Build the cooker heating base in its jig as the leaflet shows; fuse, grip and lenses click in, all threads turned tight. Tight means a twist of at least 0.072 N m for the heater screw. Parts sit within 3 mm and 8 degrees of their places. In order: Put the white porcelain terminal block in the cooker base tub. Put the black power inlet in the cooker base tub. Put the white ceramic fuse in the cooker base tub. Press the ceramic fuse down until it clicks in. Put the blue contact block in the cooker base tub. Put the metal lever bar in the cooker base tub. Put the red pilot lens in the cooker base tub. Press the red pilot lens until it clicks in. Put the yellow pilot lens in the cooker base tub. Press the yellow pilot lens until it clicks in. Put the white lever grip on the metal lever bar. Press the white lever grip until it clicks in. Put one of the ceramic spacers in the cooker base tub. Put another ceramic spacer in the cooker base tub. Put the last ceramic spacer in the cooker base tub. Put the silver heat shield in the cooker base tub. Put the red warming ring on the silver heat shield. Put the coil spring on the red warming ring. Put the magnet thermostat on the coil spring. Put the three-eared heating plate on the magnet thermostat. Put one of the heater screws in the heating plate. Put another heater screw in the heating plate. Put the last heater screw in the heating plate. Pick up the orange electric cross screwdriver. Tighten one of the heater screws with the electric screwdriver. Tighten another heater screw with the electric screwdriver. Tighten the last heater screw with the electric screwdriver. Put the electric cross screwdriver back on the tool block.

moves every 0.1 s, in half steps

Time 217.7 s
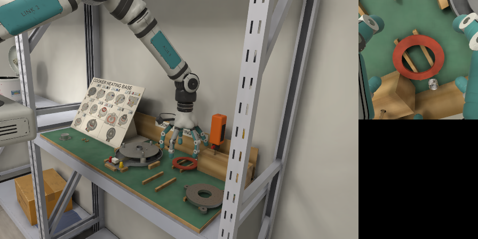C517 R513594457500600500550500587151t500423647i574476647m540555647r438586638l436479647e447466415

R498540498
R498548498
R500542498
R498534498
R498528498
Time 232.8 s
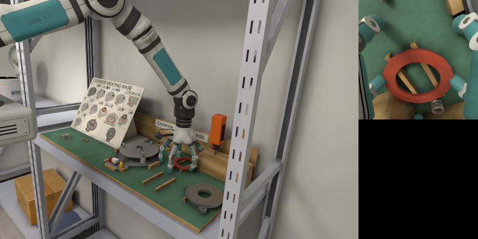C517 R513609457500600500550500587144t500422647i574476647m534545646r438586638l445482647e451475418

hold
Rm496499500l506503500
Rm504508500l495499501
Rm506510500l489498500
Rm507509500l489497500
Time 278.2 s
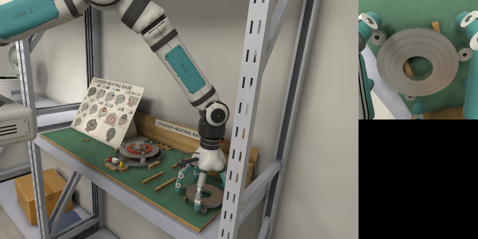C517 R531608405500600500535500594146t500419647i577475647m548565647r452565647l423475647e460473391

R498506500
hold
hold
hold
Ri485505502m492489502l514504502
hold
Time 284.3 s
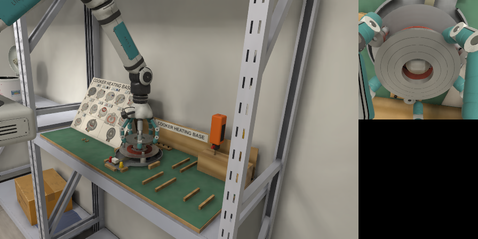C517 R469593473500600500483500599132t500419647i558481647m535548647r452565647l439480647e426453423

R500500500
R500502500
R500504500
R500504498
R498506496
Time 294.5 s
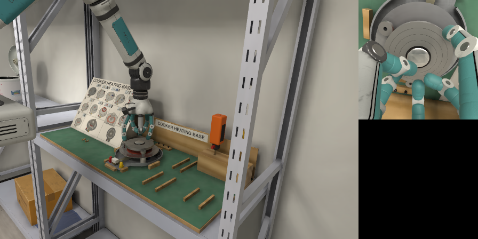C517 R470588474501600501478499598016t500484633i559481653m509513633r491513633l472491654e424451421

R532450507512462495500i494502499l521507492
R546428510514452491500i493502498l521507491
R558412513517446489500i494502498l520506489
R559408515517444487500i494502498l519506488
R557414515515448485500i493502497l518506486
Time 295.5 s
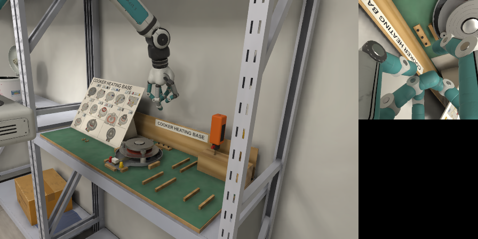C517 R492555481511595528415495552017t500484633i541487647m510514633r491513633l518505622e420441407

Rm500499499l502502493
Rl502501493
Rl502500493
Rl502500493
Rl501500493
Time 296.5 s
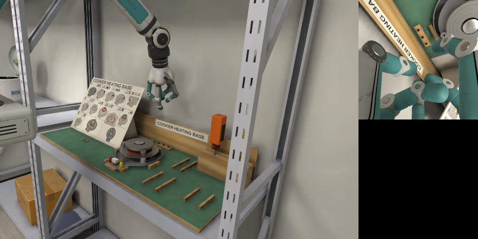C517 R492555481512595528415495552016t500484633i541487647m509513633r491513633l521507600e420441407

Ri490503500l499500493
Ri491503502l499500494
Ri485505498
Ri481506492
Ri481506492
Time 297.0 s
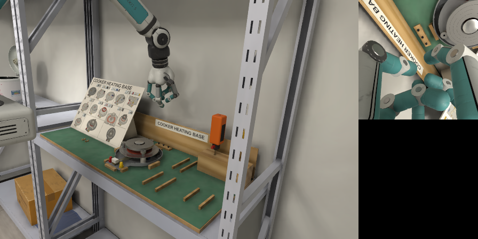C517 R492555481512595528415495552016t500484633i522493643m509513633r491513633l520507593e420441407

Ri482506490
Ri483506489
Ri484505488
Ri485505486
Ri486504485
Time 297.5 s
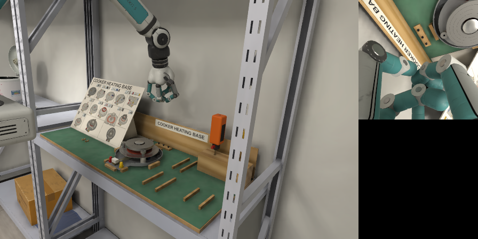C517 R492555481512595528415495552017t500484633i497501626m510513633r490513633l520507593e420441407

Ri488504485
Ri489504484
Ri490504483
R500504502i491503483
R509524522i491503483
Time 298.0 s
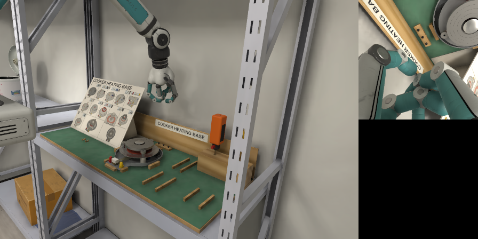C517 R492556481512595528415495552017t500484633i487504613m510513633r490513633l521507588e420441407

R516550543i492502483
R516584541i493502484
R511610527502500500500
R505620512
R504620508
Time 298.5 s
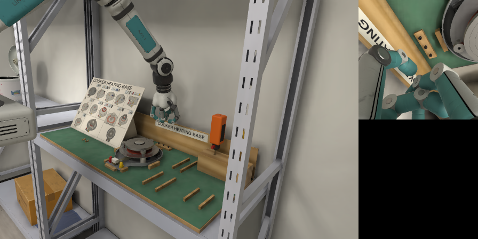C517 R496582490511595528415494552017t500484632i486505611m510513633r490513633l521507587e431454419

R505612516
R507600522
R507576520
R505554514
R504526506
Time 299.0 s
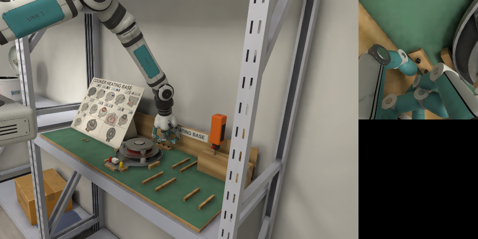C517 R498604495511595528415495552017t500484632i486505611m510513633r490513633l521507587e439470429

hold
hold
hold
R502512502i498500497l499499504
R504524508
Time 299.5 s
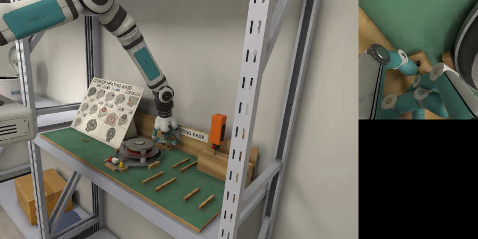C517 R498606496511595528415495552017t500484632i486505612m510513633r490513633l521507587e440472429

R504526508
R502518504i498500497
R500512500
R500508500
R502506502
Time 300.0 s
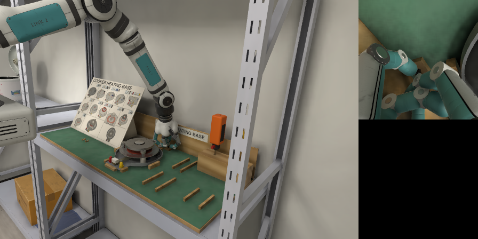C517 R499611497511595528415495552017t500484633i487504613m510513633r490513633l521507587e442476431

R502506502
R500506500
hold
R500500498
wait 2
R500500494
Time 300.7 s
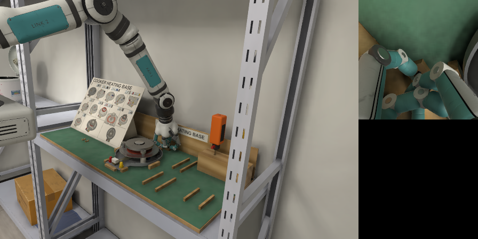C517 R499612498511595528415495552016t500484632i487504613m509513632r490513633l521507587e442478432

R500498492
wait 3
Rt500502501m500498500r501499500
hold
Rt500503500m499498500r501499500
Rt500502501r501499500
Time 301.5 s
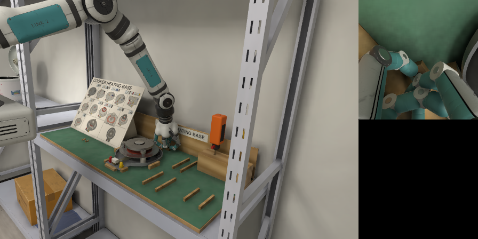C517 R499612497511595528415495552013t500486633i487504613m509512632r491512633l521507587e442477432

R500500498t500502501m499499500r501499500
Rt500503500m499499500r501499500
Rt500502501m499499500r501499500
Rt500502501m499499500r501499500
Rt500502501m499499500r501499500
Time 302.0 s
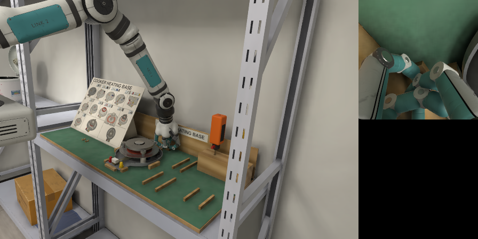C517 R499612497511595528415495552008t500490634i487504613m507510632r492511633l521507587e442477432

Rt500502501m499499500r501498500
Rt500502500m499499500
Rt500505497
Rm499499500
hold
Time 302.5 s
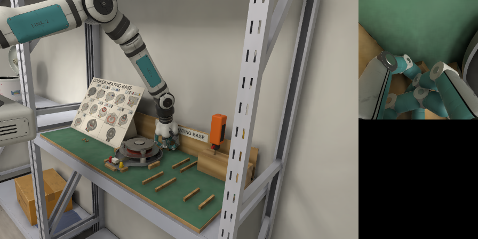C517 R499612497511595528415495552006t500493633i487504613m507509632r492511634l521507587e442477432

Rt500502499
Rt500502499r502498499
hold
hold
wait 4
R498498498
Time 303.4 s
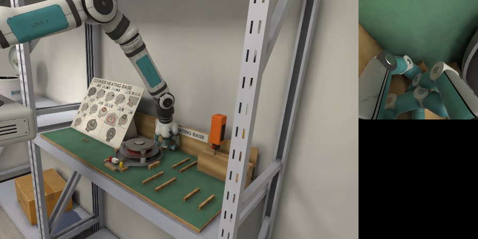C517 R499612497511595528415495552006t500493633i487504613m507509633r492511635l521507587e442477432

R498496498
R500494498
R500492496t500502498
R500490496t500503498
R500492496m499499500
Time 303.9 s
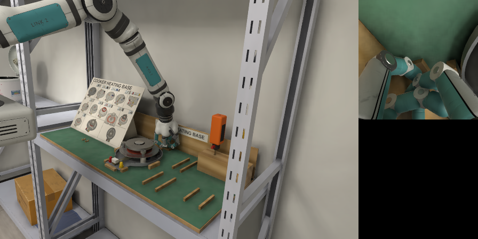C517 R499611497511595528415495552005t500494632i487504613m507509633r493511635l521507587e442476431

R500492498
R500490498t500503498
R498488496
R498486494t500503498
R498480492
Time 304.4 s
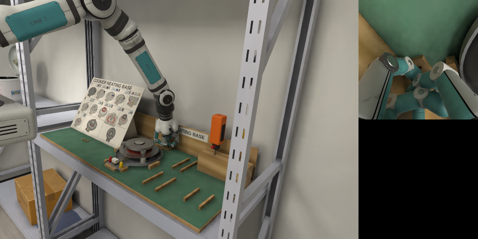C517 R499608497511595528415495552005t500495632i487504613m507510635r492511635l521507587e441474430

R496478492
R496486494
hold
hold
R500498498
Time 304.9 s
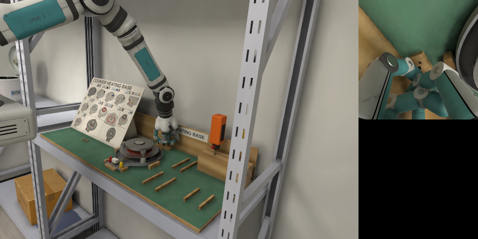C517 R499606496511595528415495552004t500496632i487504613m507510635r492511635l521507587e440472429

R498494496
R491480484
R479466469500500502500
R462454444502498504500
R449450422504498508500
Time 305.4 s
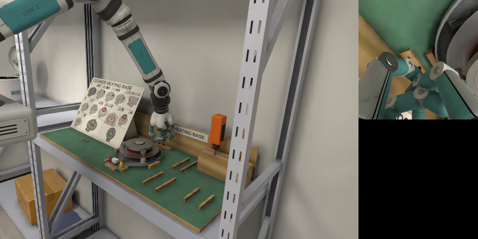C517 R492598487509595529415492552004t500496632i487504613m507510635r492511635l521507587e437464425

R446448408506498510500
R448450404505498514500
R452456402507498520500
R456468404507498524500
R468498418509498524500
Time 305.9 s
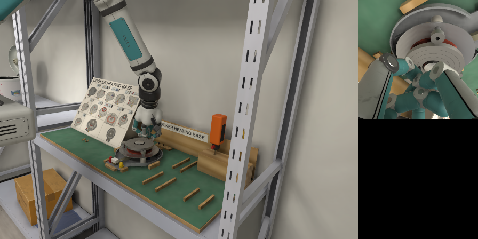C517 R479587463494593536417476549005t500496632i487504613m507510635r492511635l521507587e431448408

R479528439507496520500
R489542468503498512500
R495538488502500506500
R498522498
hold
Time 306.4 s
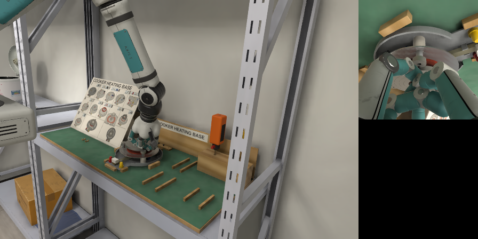C517 R476596457486591539418467548004t500496632i487504613m507510635r492511635l521507587e438452406

hold
hold
R500500496
R500500494
R500500494
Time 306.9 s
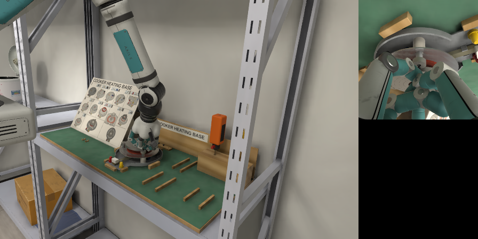C517 R477596456486591539418467548004t500496631i487504613m507510635r492511635l521507587e438452406

R500500496
hold
hold
hold
R498500500
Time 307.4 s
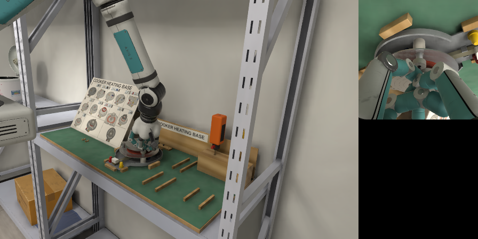C517 R477596456486591539418467548004t500496631i487504613m507510635r492511635l521507587e438452406

R496502502
hold
R498500502
R498500502
R498500502
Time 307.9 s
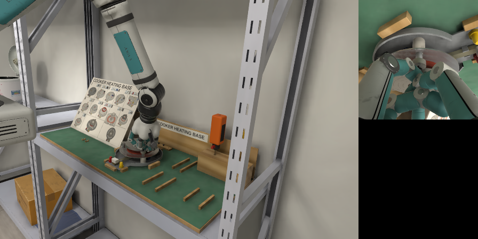C517 R476597457486591538418467548002t500497631i487504613m507509634r493510634l521507587e439453407

R498500500
hold
R500500496
hold
R500500496
R500502496
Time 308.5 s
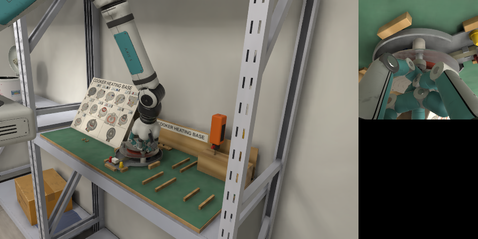C517 R476597457486591539418467548002t500497631i487504613m507509634r493510634l521507587e439453407

R500500496
hold
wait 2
Rt500502501m502503502r498503502
Rt500498501
Rm502503502r498503502
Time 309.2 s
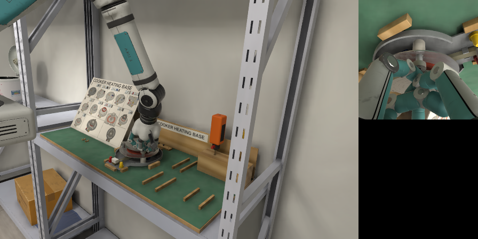C517 R476598457486591538418467548005t500497632i487504613m508511635r492512635l521507587e439453407

Rt500498501m502503502r498503502
Rt500498501m502503502r498503502
Rt500498501m502503502r498503502
Rt500498501m502503502r498503502
Rt500498501m502503502r498503502
Rt500498501m502503502r498503502
Rt500498501m502503502r498503502
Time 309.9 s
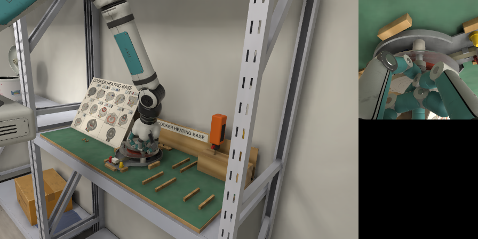C517 R476598457486591538418467548018t500492634i487504613m512517639r487518640l521507587e439453407

Rt500498501m502503502r498503502
Rt500498501m502503502r498503502
Rt500494501i496501493m505507503r495507503l499500506
Rt500494501m505507503r495507503
R500496496t500494501m505507503r495507503
R500494496t500494501m505507503r495506503
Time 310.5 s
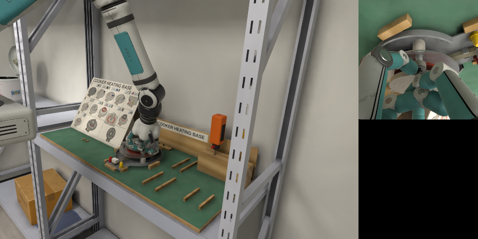C517 R476597457486591538418467548037t500484636i486504613m518525644r481526644l522507588e439453407

R500492496t500494500r496505502
R500488494t500493501m503504502r497504502
R500482492t500485507
R503472486
R505464482t500490506
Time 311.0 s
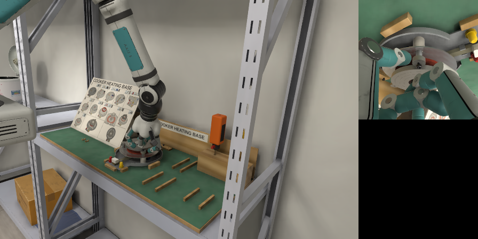C517 R477594455486591539418467548056t500469642i486504613m523531647r477531647l522507588e437451405

R503474488t500493504
Rt500495503
hold
hold
Rt500506501
